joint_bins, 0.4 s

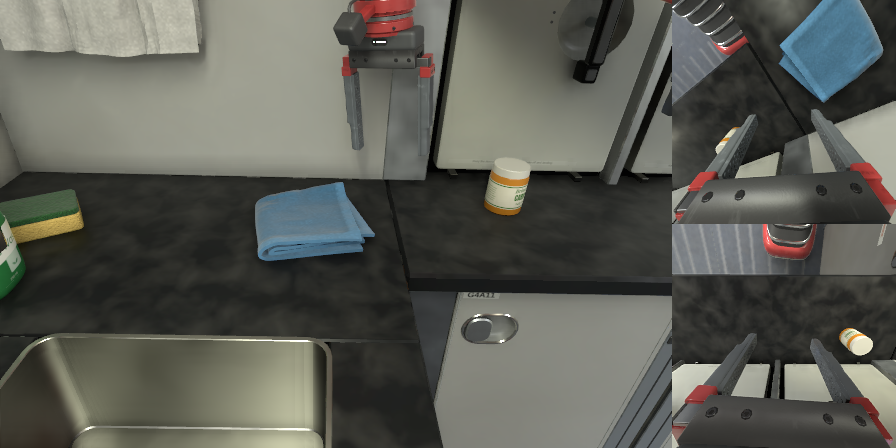R joints 33 36 -33 6 18 -40 40, 617 4 177, 0 0 -100, 0 100 0, 80. L joints -23 33 32 4 -3 -38 -63, 612 381 112, 1 -12 -99, 35 93 -11, 80. Torso joints 877. Camera 58 408 324, 85 6 -53, 9 -100 3

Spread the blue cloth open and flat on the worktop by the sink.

128 128 128 128 128 128 128 255 131 127 131 129 121 129 170 254 128
